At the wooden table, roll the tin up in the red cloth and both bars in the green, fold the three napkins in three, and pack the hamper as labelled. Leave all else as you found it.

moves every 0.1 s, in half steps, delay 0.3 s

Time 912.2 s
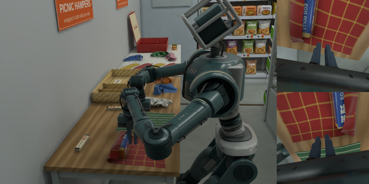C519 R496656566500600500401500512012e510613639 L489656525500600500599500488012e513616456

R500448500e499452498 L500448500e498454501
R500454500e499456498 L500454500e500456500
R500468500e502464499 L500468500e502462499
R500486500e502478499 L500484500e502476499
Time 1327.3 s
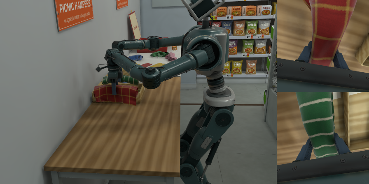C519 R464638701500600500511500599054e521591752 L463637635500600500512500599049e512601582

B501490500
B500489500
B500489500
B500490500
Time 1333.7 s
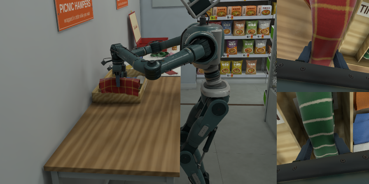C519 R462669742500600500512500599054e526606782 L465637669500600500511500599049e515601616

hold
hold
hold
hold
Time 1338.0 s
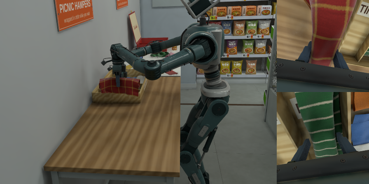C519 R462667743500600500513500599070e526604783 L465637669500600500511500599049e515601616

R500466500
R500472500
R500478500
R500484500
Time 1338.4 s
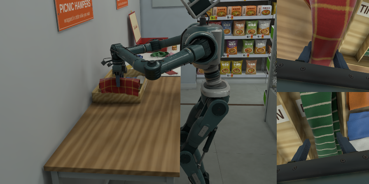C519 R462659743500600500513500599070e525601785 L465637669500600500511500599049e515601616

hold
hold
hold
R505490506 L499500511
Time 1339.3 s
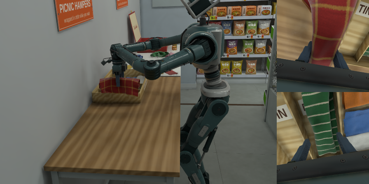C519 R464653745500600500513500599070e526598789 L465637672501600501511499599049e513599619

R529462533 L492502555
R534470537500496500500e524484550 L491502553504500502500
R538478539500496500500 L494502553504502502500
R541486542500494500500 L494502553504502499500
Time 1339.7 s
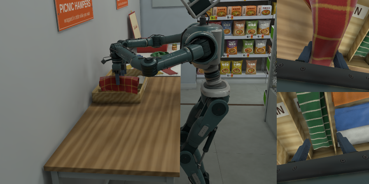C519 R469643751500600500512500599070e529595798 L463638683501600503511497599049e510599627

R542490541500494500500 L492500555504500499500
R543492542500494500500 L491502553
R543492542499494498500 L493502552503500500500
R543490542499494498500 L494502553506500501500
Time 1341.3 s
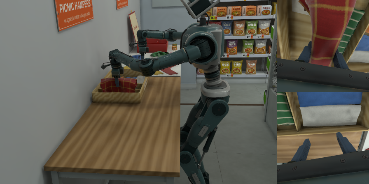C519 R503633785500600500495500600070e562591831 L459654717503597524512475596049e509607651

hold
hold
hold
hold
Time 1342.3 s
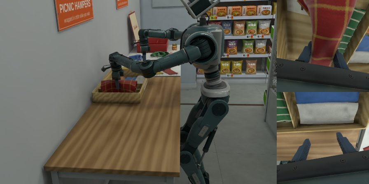C519 R504633786500600500495500600070e563591832 L459655718503597526512474596049e510608650

L498518491
L499518488498500501500
L499516486497500500500
L499514486497500500500
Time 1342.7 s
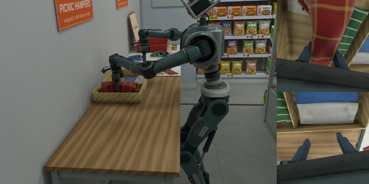C519 R504633786500600500495500600070e563591832 L459659717503597526512474596049e510610650

L496514482496500501500
L498514481494500502500
L497512480493500501500
L497510480490500500500
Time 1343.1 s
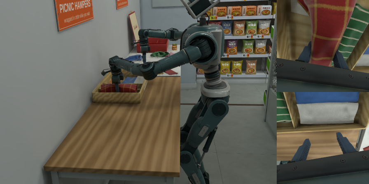C519 R504633786500600500495500600070e563591832 L459662714503597524512476596049e511611648

L497510480488500501500
L498512481487500503500
L498514481484500502500
L499514483484500502500
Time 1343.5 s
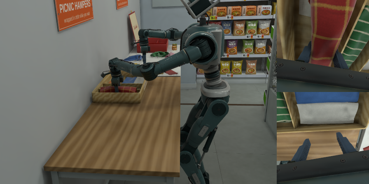C519 R504633786500600500495500600070e563591832 L458665710502598518512482598049e511611648

L499510486486500501500
L499508488486500501500
L498506494488500501500
L499504496493500501500
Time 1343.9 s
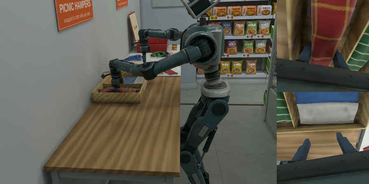C519 R504633786500600500495500600070e563591832 L458668706501600507512493599049e511611650

L500502497
hold
hold
hold
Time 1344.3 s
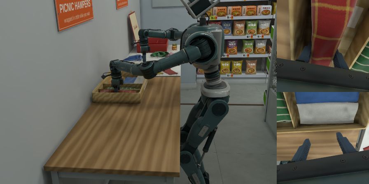C519 R504633786500600500495500600070e563591832 L458669705500600500512500599049e510610652

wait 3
L500502500
L500504500
L500506500
L500506500
L500508500
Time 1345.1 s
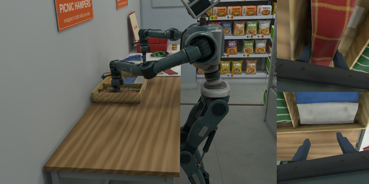C519 R504633786500600500495500600070e563591832 L458670705500600500512500599049e511610652

L500508500
L500510500
L500510500
L500498500
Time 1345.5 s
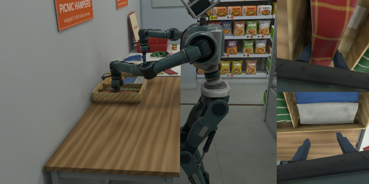C519 R504633786500600500495500600070e563591832 L458671705500600500512500599049e511611652

hold
hold
hold
hold
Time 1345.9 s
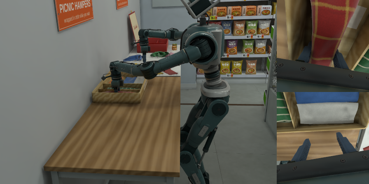C519 R504633786500600500495500600070e563591832 L457671705500600500512500599049e511611653

hold
L502500499500500500515
hold
L501500502
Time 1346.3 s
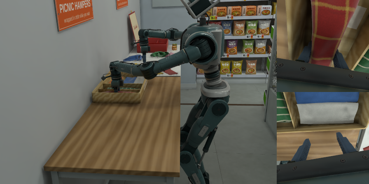C519 R504633786500600500495500600070e563591832 L457671705500600500512500599049e511611652

hold
hold
hold
hold
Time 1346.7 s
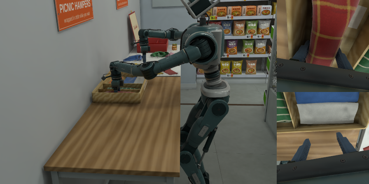C519 R504633786500600500495500600070e563591832 L458671705500600500512500599064e511611652

L500502503
hold
hold
hold
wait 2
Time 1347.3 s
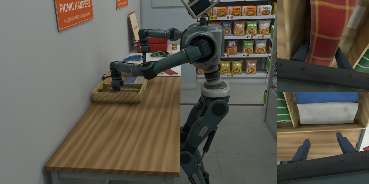C519 R504633786500600500495500600070e563591832 L458672705500600500512500599064e511611653

L500490500
L500478500
L500466500
L500460500
L500456500
L500454500
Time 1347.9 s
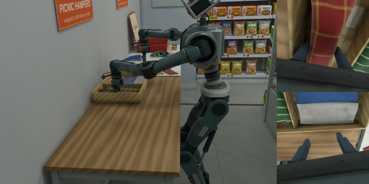C519 R504633786500600500495500600070e563591832 L458668705500600500512500599064e510610652

L502456499
L500454500
L500456500
L504456499
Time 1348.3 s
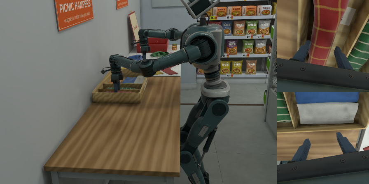C519 R504633786500600500495500600070e563591832 L458658705500600500512500599064e509606651

L510458500
L517460499
L524464499
L532468498498500501500e498492478
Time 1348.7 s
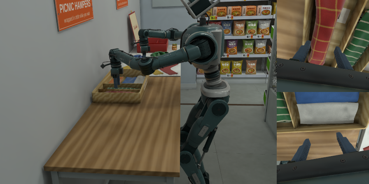C519 R504633786500600500495500600070e563591832 L459649705500600500512500599064e508603649

L534474498e500494477
L536476497e501496476
L537476499e500490477
L539476497e497480474
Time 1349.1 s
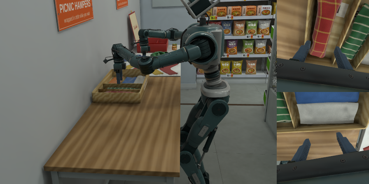C519 R504633786500600500495500600070e563591832 L465642705499600500512500599064e508601645

L539476497e497474474
L537476499e497472477
L537476499e497468480
L536476497e498470478
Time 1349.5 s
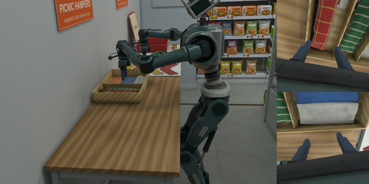C519 R504633786500600500495500600070e563591832 L473637704499600500512500599064e507598640

L534476498e499476486
L530480499e500480487
L523486500e500480490
L514490499e500478490
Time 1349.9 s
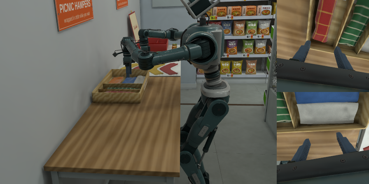C519 R504633786500600500495500600070e563591832 L480632704499600500512500599064e507592636

hold
L502498499
hold
hold
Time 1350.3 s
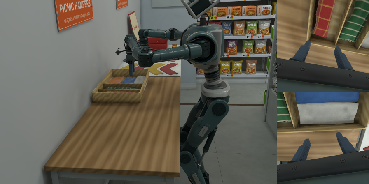C519 R504633786500600500495500600070e563591832 L484629704499600500512500599064e507588634

B497500500
B489500500
B476499500
B463499501
B452499501
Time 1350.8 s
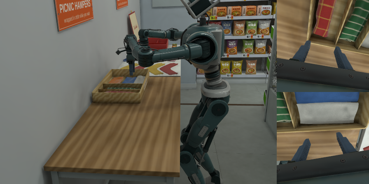C519 R505634786500600500495500600070e565591832 L485630704500600500512500599064e508588634

B443499501
B437498501
B434498501
B434498501
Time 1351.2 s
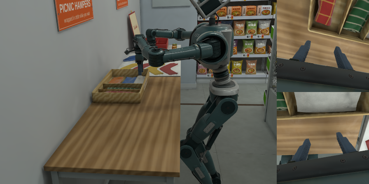C519 R524633784500600500495500600070e583591830 L504630702500600500512500599064e527588632

B435498501
B440498501
B447499500
B457499500
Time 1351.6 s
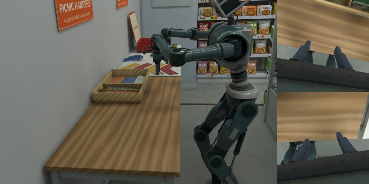C519 R551633781500600500494500600070e610591827 L532629699500600500512500599064e555588629

B467499500
B480499501
hold
hold
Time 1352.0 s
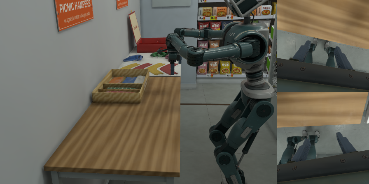C519 R571633779499600500494500600070e630591825 L551629697499600500512500599064e574588627

B500500500
hold
hold
hold
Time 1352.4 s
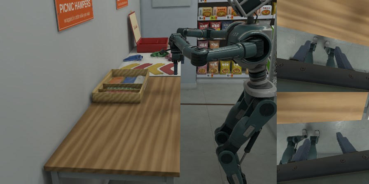C519 R572633779500600500494500600070e631591825 L552630697500600500512500599064e576588627

hold
hold
hold
hold
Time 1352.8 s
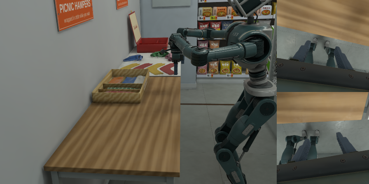C519 R572633779500600500494500600070e632591825 L553630697500600500512500599064e577588627

hold
hold
hold
hold
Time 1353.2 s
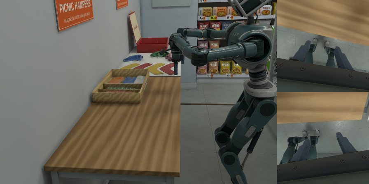C519 R572633779500600500494500600070e632591825 L553629697500600500512500599064e577588627

hold
hold
hold
hold
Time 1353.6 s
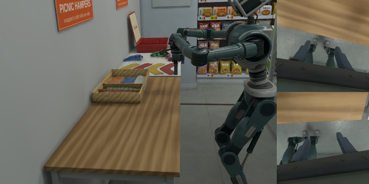C519 R573633779500600500494500600070e632591825 L553629697500600500512500599064e577588627

done
